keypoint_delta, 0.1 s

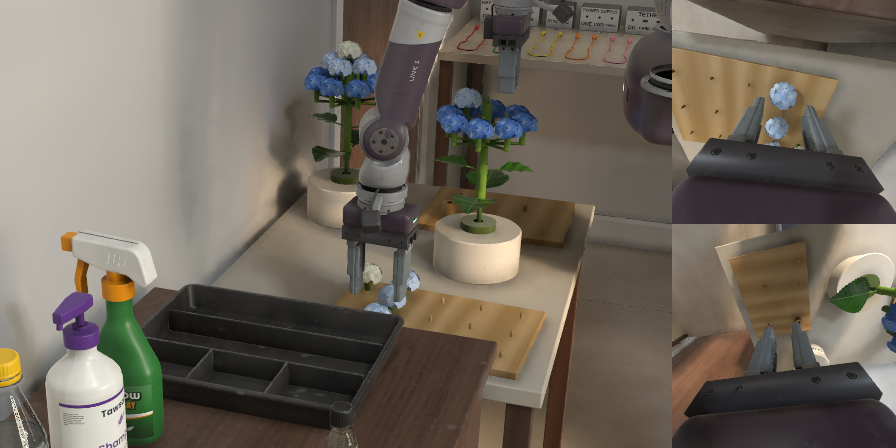R 307 466 1844, 1 100 0, -30 0 -95, 25. L 72 645 1390, 0 100 0, -93 0 36, 54. Base. Camera 1446, 1 37 93, 100 -2 0

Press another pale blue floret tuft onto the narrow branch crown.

R500500500 L501515500 B500500500
